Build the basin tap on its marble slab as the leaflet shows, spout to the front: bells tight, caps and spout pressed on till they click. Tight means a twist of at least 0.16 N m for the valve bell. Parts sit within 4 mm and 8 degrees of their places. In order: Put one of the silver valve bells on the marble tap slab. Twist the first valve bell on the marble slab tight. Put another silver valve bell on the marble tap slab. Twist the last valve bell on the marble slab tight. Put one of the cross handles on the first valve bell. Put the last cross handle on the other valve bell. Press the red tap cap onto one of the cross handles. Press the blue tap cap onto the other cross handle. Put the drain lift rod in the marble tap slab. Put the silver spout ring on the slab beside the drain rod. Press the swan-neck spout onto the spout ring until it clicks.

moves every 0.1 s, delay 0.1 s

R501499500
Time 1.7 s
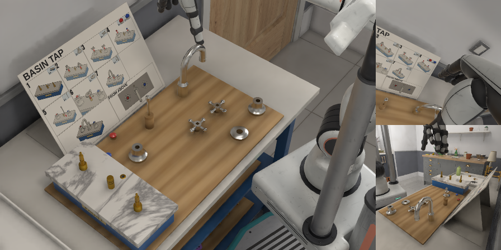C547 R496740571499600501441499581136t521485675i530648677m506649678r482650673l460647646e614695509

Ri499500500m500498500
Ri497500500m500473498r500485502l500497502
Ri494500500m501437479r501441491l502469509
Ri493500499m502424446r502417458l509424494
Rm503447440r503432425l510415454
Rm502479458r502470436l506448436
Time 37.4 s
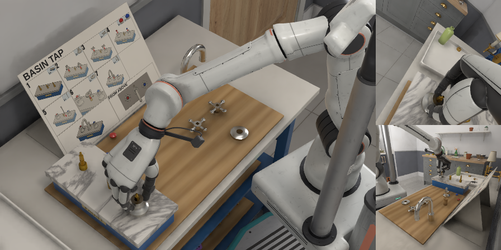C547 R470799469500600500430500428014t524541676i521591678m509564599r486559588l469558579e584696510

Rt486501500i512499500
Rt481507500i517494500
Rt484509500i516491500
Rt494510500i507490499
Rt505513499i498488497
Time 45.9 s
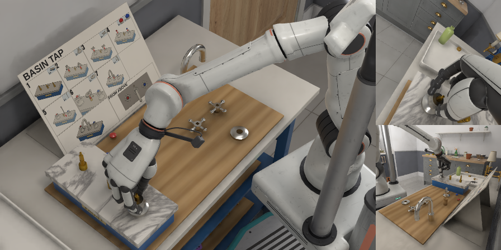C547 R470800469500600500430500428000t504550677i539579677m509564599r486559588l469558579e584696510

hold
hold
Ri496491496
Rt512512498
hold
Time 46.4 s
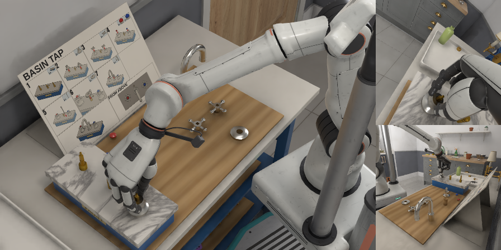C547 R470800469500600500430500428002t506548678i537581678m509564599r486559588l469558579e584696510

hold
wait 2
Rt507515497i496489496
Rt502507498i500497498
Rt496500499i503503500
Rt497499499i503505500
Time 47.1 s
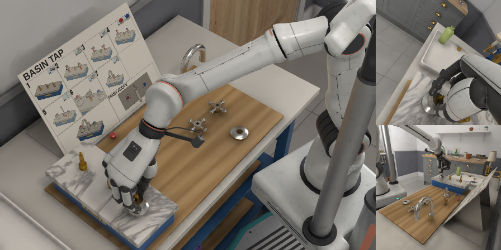C547 R470800469500600500430500428003t505548677i537581677m509564599r486559588l469558579e584696510

Rt502496500i498508501
Rt510493500i491508500
Rt516493500i486507500
Rt501500500i499500500
Rt499501500i500500501m500499502r500500501
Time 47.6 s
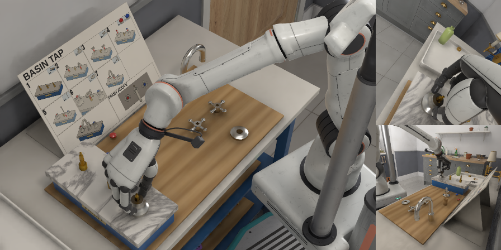C547 R470800469500600500430500428016t516541677i528592678m509564599r486559588l469558579e584696510

Rt506499500i494501500m499498506r500498504l500500502
Rm499499506r500498505
Rt507508500i493501500r500499504l501498505
Rt502506500i498497500r500500502
Rt501501500i499496500m500500501
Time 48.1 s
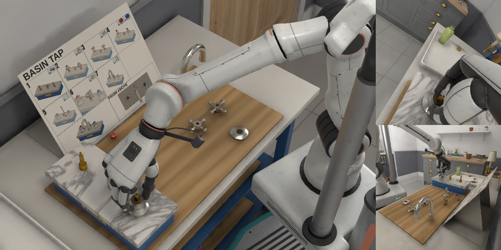C547 R470800469500600500430500428014t521543677i522593678m508562605r486557593l469556583e584696510

Ri500495500
Rt500505499i499499500
Rt501516496i501490497m500500498r500500498l501500498
Rt502526492i503481493m500499495r500500496l501500496
Rt503531490i504475491r500500496
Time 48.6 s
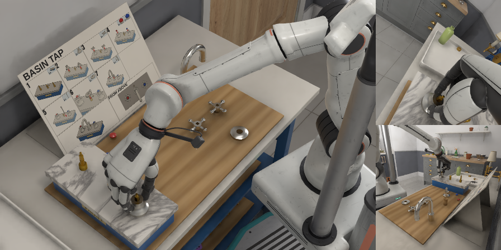C547 R470800469500600500430500428010t521544677i522589678m509562604r486557593l470556584e584696510

R500499500500502501500m500500495r500500496l501501496
R500499501500509501500m500500495r500500496l501501496
R500499501500515500500r500501496
R500500501500518500500t503529490m500500496r500501496l500501497
R500500501500519501500m500500496r500501496l500501497
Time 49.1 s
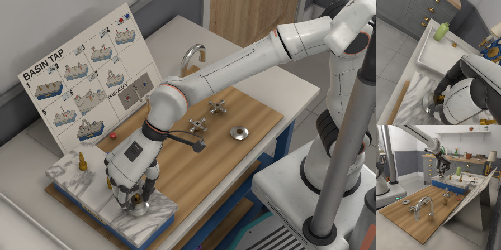C547 R471800469501600500420500440009t521545677i522589678m509562597r486557586l470557577e588696510

R501500501501519501500
R501500501501518501500m500500496r500501497l500501497
R500500501501518500500
R500500501501517500500m500501497r499502498l500501498
R501500502501518500500
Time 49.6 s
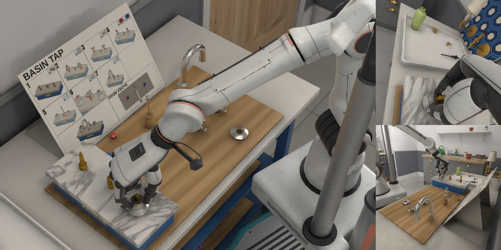C547 R470800469500600500404500471009t521545677i522589678m509562591r486558581l469559573e592695510

R501500502500518501500m500502499r499502498
R501500502500519500500
R501499502501519500500
R500500502501518500500
R500500502501518500500
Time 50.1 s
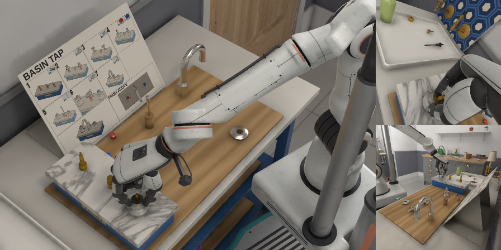C547 R470800469500600499400500505009t522546676i522590678m509564589r486560580l469559572e592695509

R501499502501519500500
R501499502501519500500
R501499502501519500500t501527491r500501499
R501499502501519500500
R501499502501518499500
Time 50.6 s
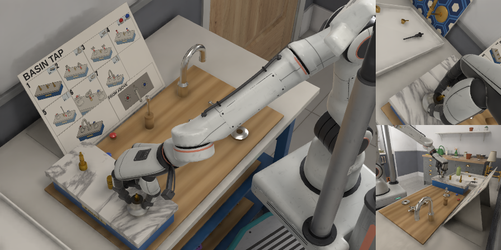C547 R470800469499600499408499539009t522546677i522590678m509564589r486561579l469559572e588696505

R501499503501518499500
R501499503501519499500
R502499503501519499500
R502499503500519499500
R502499503500519499500
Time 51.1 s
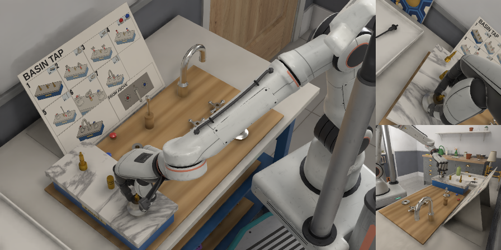C547 R470800469499600500427499568010t522546677i522590678m509564589r486561579l469559572e581698500

R502499502501519499500
R502499502501519499500
R502499502500518499500
R502499502500518499500
R502499502500519499500
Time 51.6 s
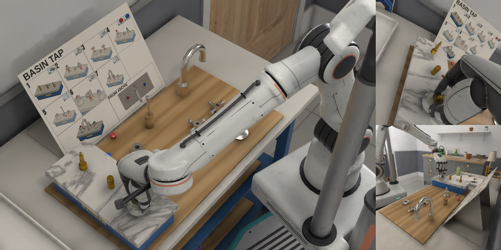C547 R470800469499600500454500589009t518545677i523589678m509564589r486561579l469559572e573702494

R502499502500519499500t506528490
R502499502500519499500
R503499502500519499500t509528491
R503499502500519499500
R502499501500519498500
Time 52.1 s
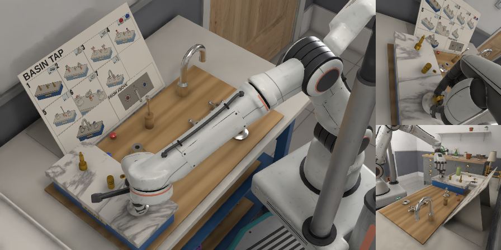C547 R470800469498600500487499599009t516545676i523588677m509564589r486561579l469559572e564707489

R502499501499515498500
R502499501499509499500t511529491
R503499501499507499500
R501499501500499500500t513529490i502478492
hold
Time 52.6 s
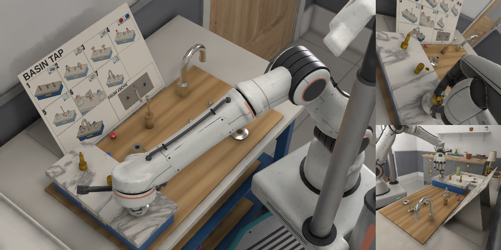C547 R470800469499600500506500600009t515545676i523587677m509564589r486561579l469559572e561709487

hold
Rt513530490
hold
Rt511523494i502484495
Rt504508498i501494498
Rt500499500i500501500
Rt500499500
Rt501499500i500502500
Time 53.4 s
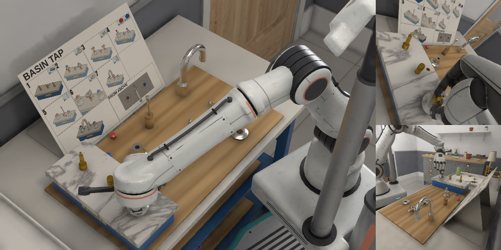C547 R470800469499600501502499600013t515542677i522589677m509564589r486561579l469559572e561709488

R501499500t501499500i500502500
Rt502494499i500506500m500499502r500499502l500499502
Rt504491500i499509501m500501505
R501498501t504494500i499507501m500500507r500497508l501497507
R501492501t503498500i499502500m500500507r500498506l501498505
R500484501t502501500m500496507l502497505
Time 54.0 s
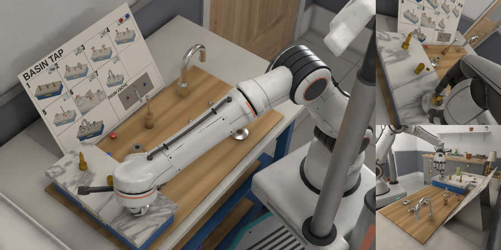C547 R470799469499600501503499600026t519534676i522599678m509564595r486558585l469556577e561709488

R500475503500498500500i500499500m500497506r500500503l501498504
R500469507500496500500m500498505
R500467515500490500500t501500500r500500503
R499469523500485500500m500501502r500500503l500501502
R499483530499480500500m499501502r500500503
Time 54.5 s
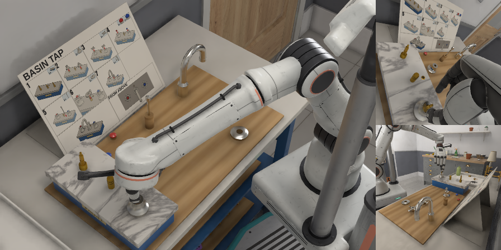C547 R470785474499600500492500600023t521535676i522598678m509560603r486558590l470554582e568704494

R499498535499476500500m499501502r500500503
R499510538500474500500m500501502l501501501
R499516537500474500500m500501501
R500519536500474501500
R500519537500474501500
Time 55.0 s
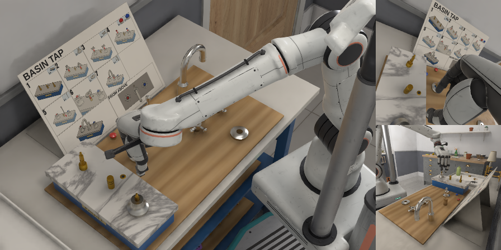C547 R469787492501600499448501585023t521535676i522598678m509561605r486558594l470556584e584697506

R500519537500474501500
R500520537499474501500
R500521536499475501500
R500521536499475502500
R500519532500478502500
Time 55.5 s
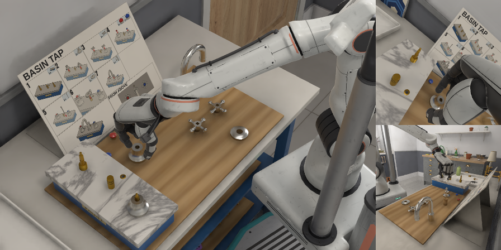C547 R468798512502600499414502551023t521535676i522598678m509562605r486558594l470556584e593695512

R500516529500481502500
R500516524500484502500
R500516521499486501500
R500515516499490501500
R500515510500495501500
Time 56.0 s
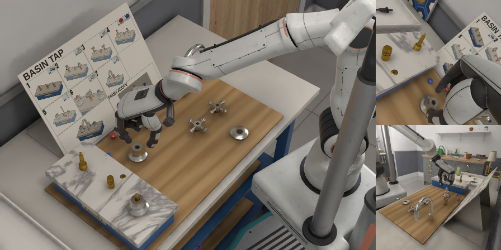C547 R467807525501600499402501520023t521535676i522598678m509562605r486558594l470556584e590695515

R501511505500498501500
R501504502
hold
hold
hold
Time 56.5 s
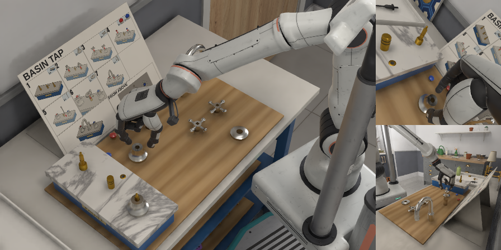C547 R467811527501600499401501517023t521535676i522598678m509562605r486558594l470556584e589695515

hold
hold
R501499499
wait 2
R497505501501499500500
R494511502
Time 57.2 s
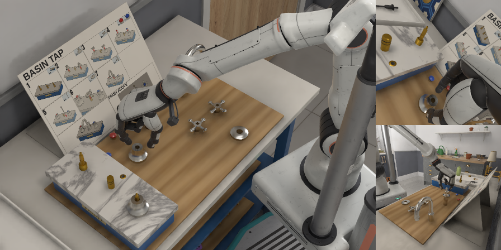C547 R466812527500600500401500516023t521535676i522598678m509562605r486558594l470556584e588696515

R496515501
R500515501500500501500
R501513501
R501510500
R501505500
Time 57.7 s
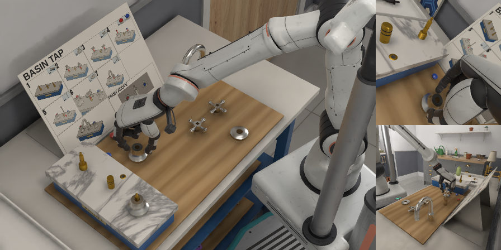C547 R465820527500600500401500516023t521535676i522598678m509562605r486558594l470556584e583697516

hold
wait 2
Rt500502500i500497500
Rt500505500i500495500
Ri500494500
Rt500504500i500494500
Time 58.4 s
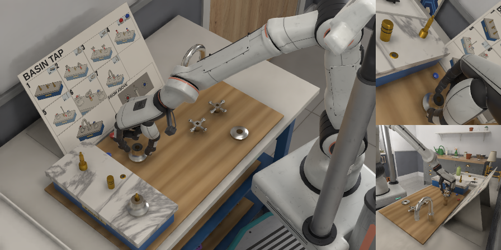C547 R465820527500600500401500516019t521538676i522595678m509562605r486558594l470556584e582697516

Rt500504500i500494500
Ri500494500
Rt500504500i500498499
Rt500501500i500496499
Rt500506498i501492497m500500497r500500498l500500498
Rt501511497i502487497m500499495r500500496l500500496
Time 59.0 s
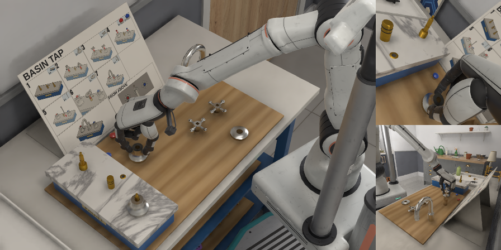C547 R465820527500600500401500516012t522542677i522589678m509562606r486558594l470556584e582697516

Rt501513496i502486496r500500496l501500496
Rt501513497m500500495r500500496l501501496
Rt501514496i501487496m500500495r500500496l501501496
Rr500500496
Rt501515496i502486496m500500496r500501496l500501497
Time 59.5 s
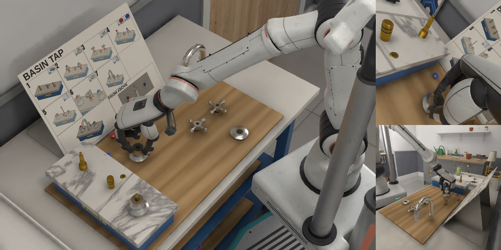C547 R465820527500600500401500516010t522543676i522587678m509562598r486557587l470557578e582697516

R501498500m500500496r500501496l500501497
R500492500500499500500m500500496r499501496l500501497
R499484499500498500500m500500496r499501496l500501497
R496477496500496500500
R492472493500493500500m500501497r500502498l500501499
